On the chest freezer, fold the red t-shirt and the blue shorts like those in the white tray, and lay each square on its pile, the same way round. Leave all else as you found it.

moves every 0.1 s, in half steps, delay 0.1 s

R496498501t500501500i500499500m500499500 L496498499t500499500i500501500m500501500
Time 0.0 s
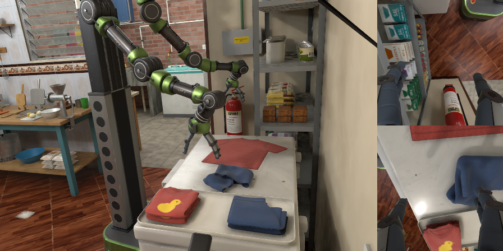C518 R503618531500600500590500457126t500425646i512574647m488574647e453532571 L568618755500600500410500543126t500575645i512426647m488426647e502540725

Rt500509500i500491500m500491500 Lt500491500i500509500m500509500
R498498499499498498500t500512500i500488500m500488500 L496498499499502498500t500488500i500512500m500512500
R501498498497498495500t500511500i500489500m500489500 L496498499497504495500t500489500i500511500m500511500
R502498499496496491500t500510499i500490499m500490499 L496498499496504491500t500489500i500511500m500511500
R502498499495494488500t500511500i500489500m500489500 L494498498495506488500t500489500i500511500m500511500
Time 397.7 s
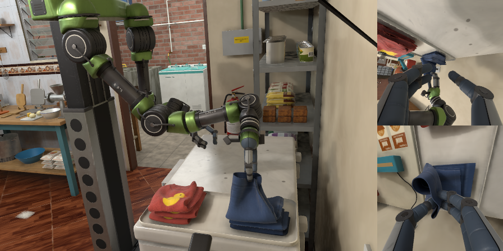C518 R540611459493593465525536590000t500490645i512504646m488504647e465574514 L513609534536553423589504545031t500525646i512476647m488476646e434595642

R504530524485498502500
R504530524485498502500
R504530522485498500500
R503530519487498503500
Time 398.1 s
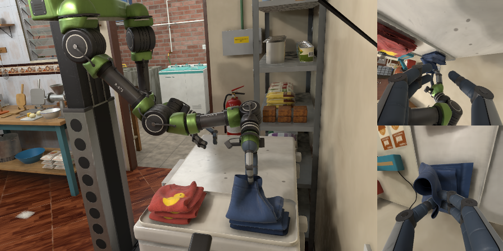C518 R541616463492590457524543587000t500490645i512504646m488504647e465574517 L513609534536553423589504545031t500525646i512476647m488476646e434595642

R503532518487498503500
R502532515487500503500
R503530513487500503500
R501528511487500501500
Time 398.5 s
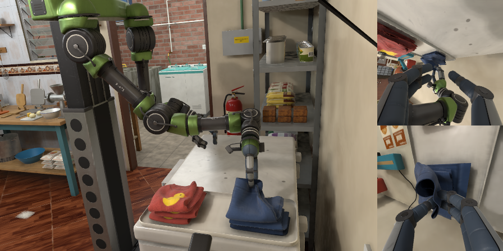C518 R542621466491586450523550583000t500490645i512504646m488504647e465574519 L513609534536553423589504545031t500525646i512476647m488476646e434595642

R500524508489500501500
R500520506492498500500
R501514504494498500500
R499510504
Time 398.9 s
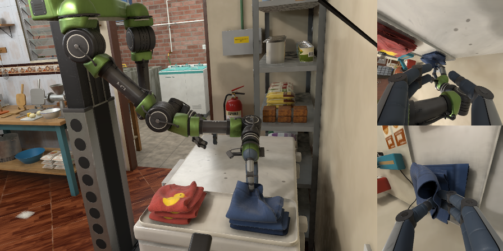C518 R543625467491583445522556580000t500490645i512504646m488504647e467573521 L513609534536553423589504545031t500525646i512476647m488476646e434595642

R497506503498500501500
R498504501
hold
hold
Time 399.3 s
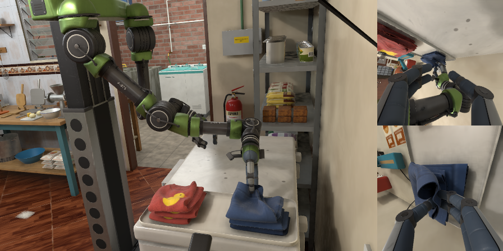C518 R543627468491582443522557579000t500490645i512504646m488504647e468572521 L513609534536553423589504545031t500525646i512476647m488476646e434595642

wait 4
R496498499
hold
hold
R498498499
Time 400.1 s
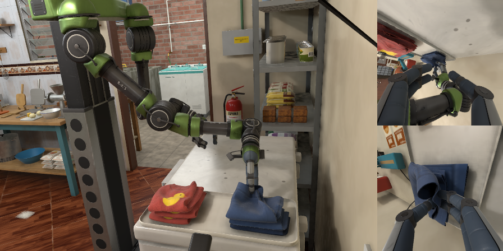C518 R543627467490582443521557579000t500490645i512504646m488504647e468572521 L513609534536553423589504545031t500525646i512476647m488476646e434595642

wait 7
R496498499m500492496
R497498497t500505498i500498498m500497497
R495498495t500496500i500508500m500508499
R495496495t500489501i500516501m500515500
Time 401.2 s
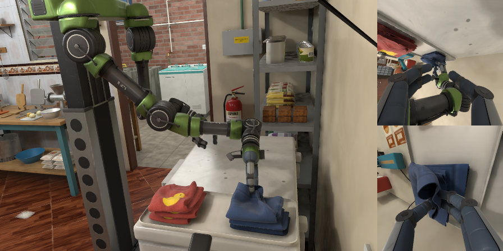C518 R543627467490582443521557579000t500490645i512504646m488505647e468572521 L513609534536553423589504545031t500525646i512476647m488476646e434595642

R497496495t500488501i500517500m500516500
R497496495
R497494497i500506500m500506500
Rm500502500
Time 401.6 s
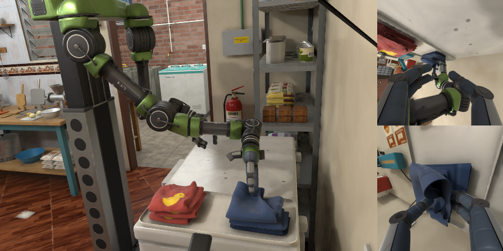C518 R543627466490582443521557579025t500478646i512520646m488520647e468572521 L513609534536553423589504545031t500525646i512476647m488476646e434595642

R498492499
hold
R499494502
R499496504i500499500
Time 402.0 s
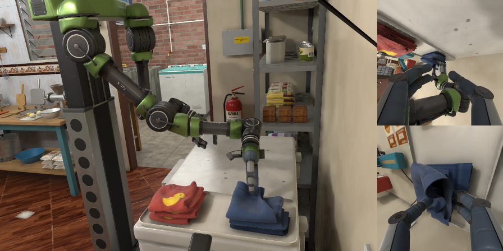C518 R543626466490582443521557579027t500478646i512522647m488521647e468572520 L513609534536553423589504545031t500525646i512476647m488476646e434595642

R500498506502500499500
R500500508505500497500
R501502513507500496500
R501502517509500496500
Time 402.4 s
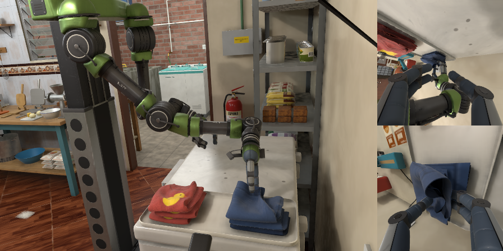C518 R543626467491583444522556580026t500478646i512521647m488521647e468572521 L513609534536553423589504545031t500525646i512476647m488476646e434595642

R505502520511500497500
R504500522514500496500
R506498522516500496500
R506498522516500494500
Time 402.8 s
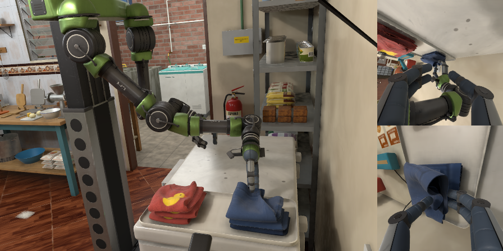C518 R544627470493586450523550583026t500478646i512521647m488521647e467573521 L513609534536553423589504545031t500525646i512476647m488476646e434595642

R506496524514500496500
R506496524514500496500
R507492527512500495500
R507490527512500495500
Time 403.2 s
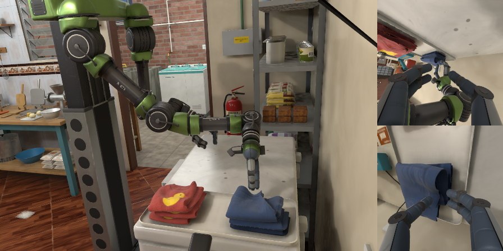C518 R545627474495590457524543587026t500478646i512521647m488521647e467573521 L513609534536553423589504545031t500525646i512476647m488476646e434595642

R506486524512500495500
R503484519511500497500
R501482513511500497500
R498482508511500497500
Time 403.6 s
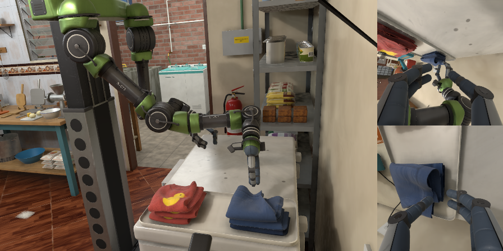C518 R547625478497593463525537590026t500478646i512521647m488521647e466573522 L513609534536553423589504545031t500525646i512476647m488476646e434595642

R497480503511498497500
R496480501511498497500
R494478498511498497500
R494476498511498497500
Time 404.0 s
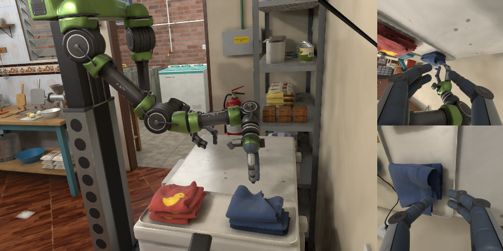C518 R547622478499595469525531592026t500478646i512521647m488521647e465574521 L513609534536553423589504545031t500525646i512476647m488476646e434595642

R495474496509498498500
R495472496509498498500
R493472494509500498500
R491470493509500496500
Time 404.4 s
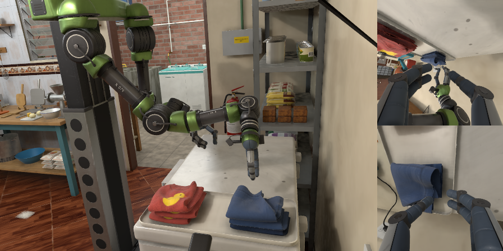C518 R546618478501597474524525594026t500478646i512521647m488521647e464575520 L513609534536553423589504545031t500525646i512476647m488476646e434595642

R492470492511498497500
R491468489509498496500
R491468489509498496500
R491470487507500498500
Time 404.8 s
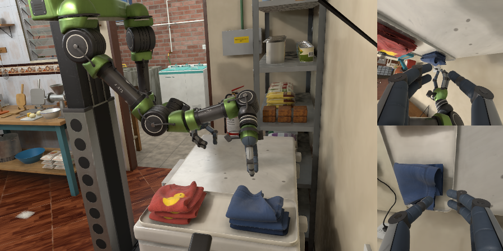C518 R545613477503598479524519595026t500478646i512521647m488521647e463575518 L513609534536553423589504545031t500525646i512476647m488476646e434595642

R493474490507500498500
R493480490506498500500
R494484492
hold
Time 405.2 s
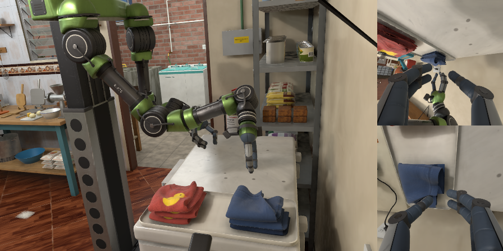C518 R544610475504599483524515596026t500478646i512521647m488521647e463576517 L513609534536553423589504545031t500525646i512476647m488476646e434595642

hold
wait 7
R496498499t500493500i500508500m500507500
R495498496t500484500i500516500m500516500
R491500493502502499500t500477500i500524500m500523500
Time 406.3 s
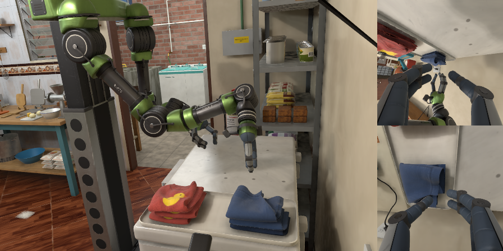C518 R544609474504599484523515596028t500477646i512522647m488522647e463575516 L513609534536553423589504545031t500525646i512476647m488476646e434595642

R490502493t500474500i500526500m500526500
R487504488504502501500
R485504486504502501500
R484506483504504501500
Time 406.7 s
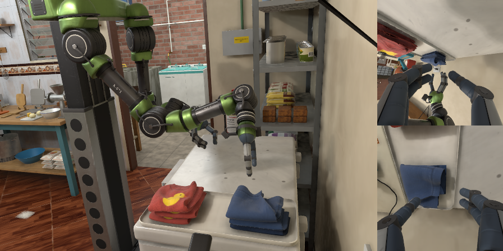C518 R543609473504599485524514596082t500450646i512549647m488548647e462576515 L513609534536553423589504545031t500525646i512476647m488476646e434595642

R482506483504504501500
R482506483506504502500
R482506483
R483506481506504502500
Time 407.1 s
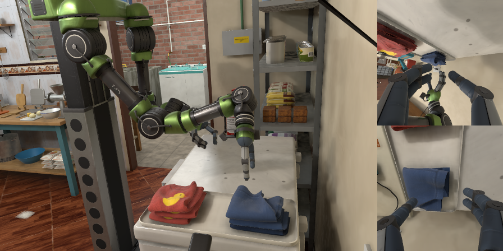C518 R540610470503599487526511596089t500446646i512552647m488552647e461576514 L513609534536553423589504545031t500525646i512476647m488476646e434595642

R481506480
R481506480506504502500
R482506483
R482506483506504502500
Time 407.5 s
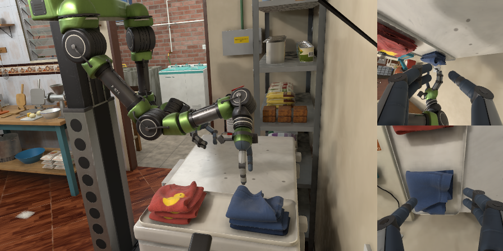C518 R537612467502600490528509596089t500446646i512552647m488552647e460577512 L513609534536553423589504545031t500525646i512476647m488476646e434595642

R482506483
R480508482504504501500
R480508482504502501500
R481508480506502502500
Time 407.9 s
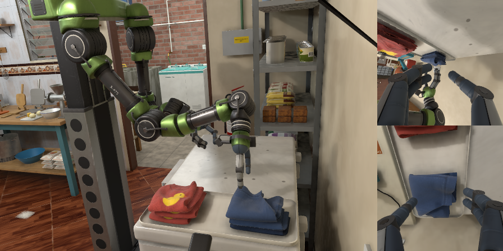C518 R535613464501600493529507595089t500446646i512552647m488552647e459577510 L513609534536553423589504545031t500525646i512476647m488476646e434595642

R483506481506502502500
R482506483506504502500
R484506483
R483506485504504501500
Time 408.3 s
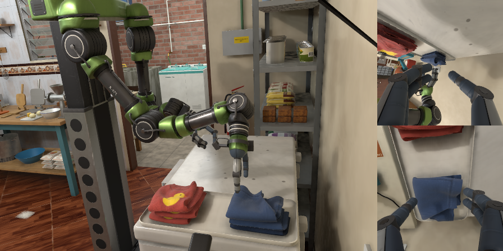C518 R532614461500600496531504595089t500446646i512552647m488552647e458578508 L513609534536553423589504545031t500525646i512476647m488476646e434595642

R487504488
R490502491
hold
R495500496
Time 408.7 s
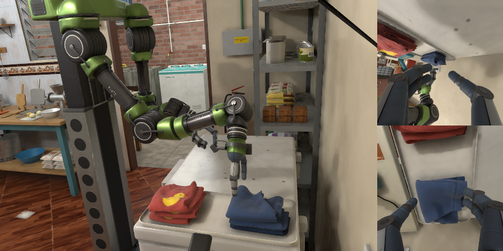C518 R530616459499600498532502595089t500446646i512552647m488552647e457578507 L513609534536553423589504545031t500525646i512476647m488476646e434595642

hold
hold
hold
R498500501
R499504504
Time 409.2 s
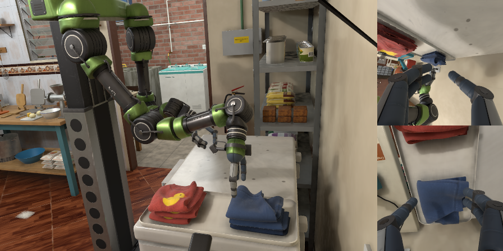C518 R530616458499600498532502595089t500446646i512552647m488552647e457578507 L513609534536553423589504545031t500525646i512476647m488476646e434595642

R499512504
R497518503
R498524501
R498526501
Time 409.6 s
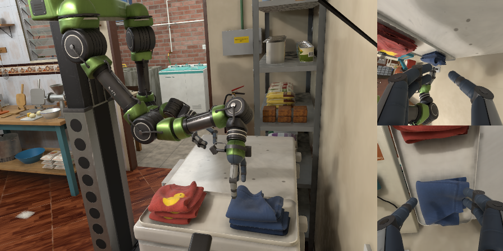C518 R529618458499600498532502595089t500446646i512552647m488552647e456578507 L513609534536553423589504545031t500525646i512476647m488476646e434595642

R498530501
R498530501
R497530503
R498530501
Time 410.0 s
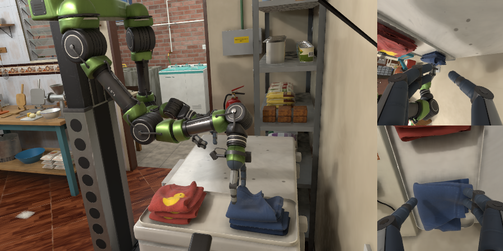C518 R529622458499600498532502595089t500446646i512552647m488552647e456579507 L513609534536553423589504545031t500525646i512476647m488476646e434595642

R498532501
R498532501
R498530501
R498530501
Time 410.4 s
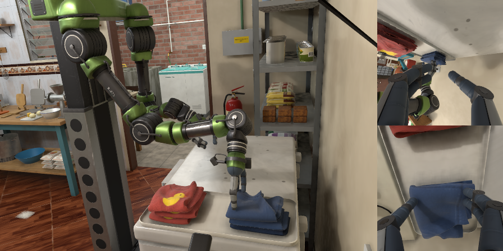C518 R529628458499600498532502595089t500446646i512552647m488552647e455579508 L513609534536553423589504545031t500525646i512476647m488476646e434595642

R499528502
R499526502
R499522502
R498518501
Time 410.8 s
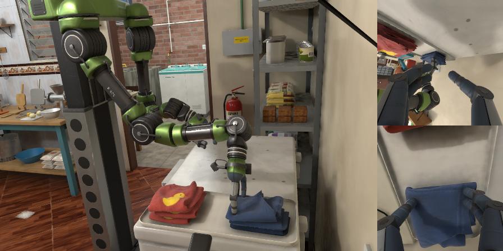C518 R529632458499600497532503595090t500445646i512552647m488552647e455579508 L513609534536553423589504545031t500525646i512476647m488476646e434595642

Rt500501500i500501500
Rm500501500
hold
hold
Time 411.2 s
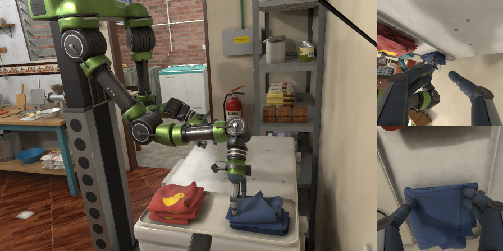C518 R530633458499600497532503595090t500445645i512553647m488553647e455579508 L513609534536553423589504545031t500525646i512476647m488476646e434595642

R498510501502500501500m500501500
Rt500501500i500501500
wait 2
R497508503
R497506503t500501501
R497502503i500501500
R497496503
R496490501
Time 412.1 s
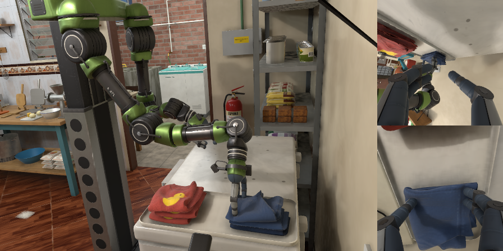C518 R530633458499600498532502595090t500445645i512553647m488553646e455579508 L513609534536553423589504545031t500525646i512476647m488476646e434595642

R496484501
R496476501
R498470501
R498466501
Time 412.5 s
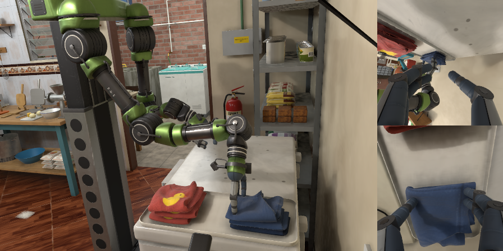C518 R529631459499600498532502595090t500446646i512553647m488553647e455580508 L513609534536553423589504545031t500525646i512476647m488476646e434595642

R499466502
R499468502t500499500i500499500
R499472502
R502474501500496500500
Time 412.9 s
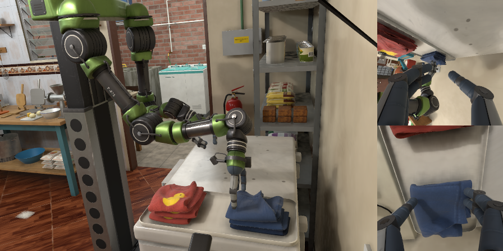C518 R529626459499600498532502595090t500446646i512553647m488553647e455579508 L513609534536553423589504545031t500525646i512476647m488476646e434595642

R507474498500492500500
R514474494500490500500
R521476491500488500500
R528478489500488500500
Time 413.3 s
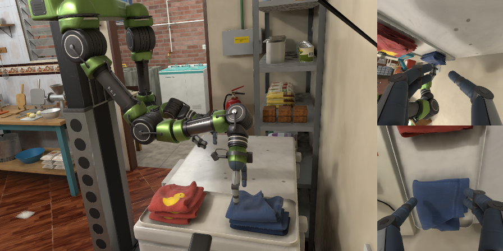C518 R531622458499600498528502596090t500446646i512553647m488553647e456579507 L513609534536553423589504545031t500525646i512476647m488476646e434595642

R530482488500488500500
R530484488500488500500
R530488488500488500500
R530492490500488500500
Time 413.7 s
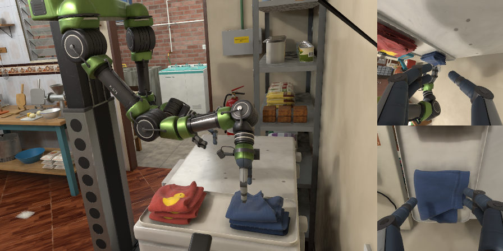C518 R536619456499600498522502598090t500446646i512553647m488553647e460575506 L513609534536553423589504545031t500525646i512476647m488476646e434595642

R530498488500488500500
R532504488500486500500
R535506487500486500500
R532510488501486498500
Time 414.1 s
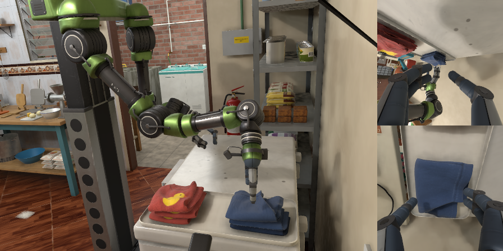C518 R541619454499600498515502599090t500446646i512553647m488553647e464572504 L513609534536553423589504545031t500525646i512476647m488476646e434595642

R530512490501486498500
R523514492501486498500
R518514495498486499500
R509516496498490499500
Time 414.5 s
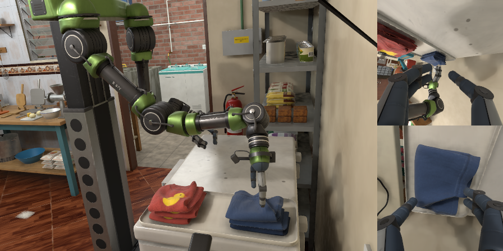C518 R546621452499600499507501600090t500446646i512553647m488553647e467568502 L513609534536553423589504545031t500525646i512476647m488476646e434595642

R502520499
R500524500
R498526501
R498528501
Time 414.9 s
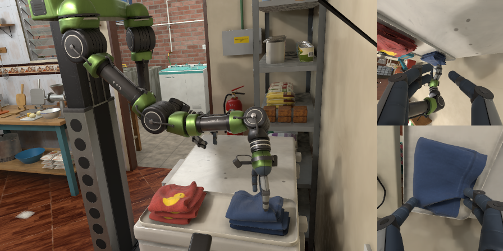C518 R547625451499600498503502600090t500446646i512553647m488553647e468568502 L513609534536553423589504545031t500525646i512476647m488476646e434595642

R498528501
R498528501
R498526501
R498522501m500499500
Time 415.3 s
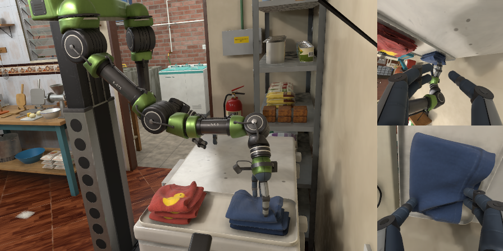C518 R547630451499600498503502600090t500446646i512553647m488554647e468568502 L513609534536553423589504545031t500525646i512476647m488476646e434595642

R498518501
R498512501
R499508502
R498508501t500500499i500501500
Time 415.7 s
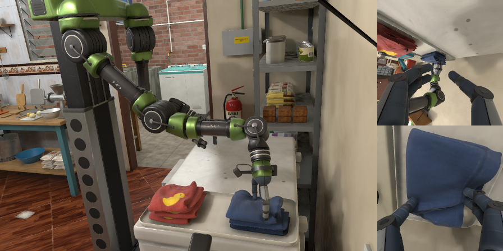C518 R547632451499600498503502600090t500446646i512553646m488554646e468567502 L513609534536553423589504545031t500525646i512476647m488476646e434595642

hold
hold
R498506501
hold
Rm500498501
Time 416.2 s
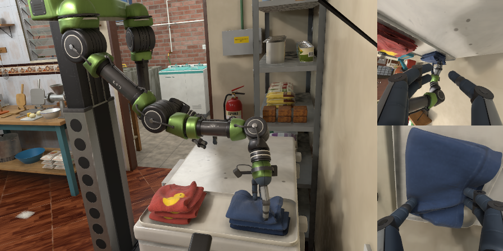C518 R547632451500600499503501600090t500446645i512553646m488554647e468567502 L513609534536553423589504545031t500525646i512476647m488476646e434595642

hold
Rt500501501
Ri500500501
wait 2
R498504501m500497500
R498500501
R498494501i500501501
R498488501
R498478501
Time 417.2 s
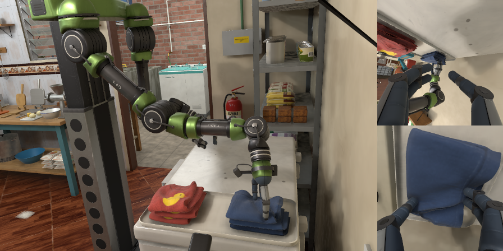C518 R547632451499600499503501600090t500446646i512553647m488553647e468567502 L513609534536553423589504545031t500525646i512476647m488476646e434595642

R497468503
R497458503t500499500
R497452503i500499499m500500501
R498448501m500501500
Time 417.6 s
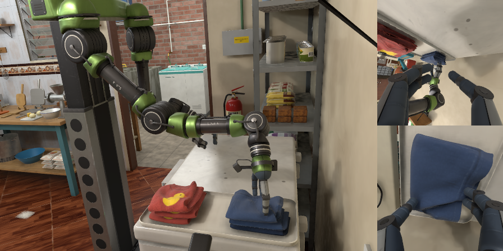C518 R547627451499600498503502600089t500446646i512554648m488551647e468568502 L513609534536553423589504545031t500525646i512476647m488476646e434595642

R498446501
R498448501501496498500
R495448503501490498500m500501500
R490450507501486496500
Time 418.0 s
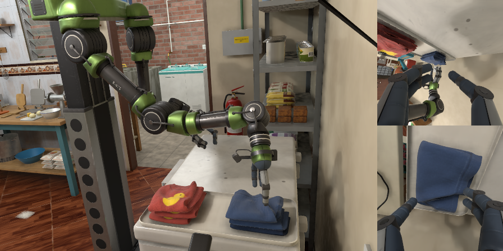C518 R547619451500600498503502600090t500446646i512553647m488552647e468568502 L513609534536553423589504545031t500525646i512476647m488476646e434595642

R486450513499482496500
R480452519500482494500
R475454524500480494500
R471456529500480494500
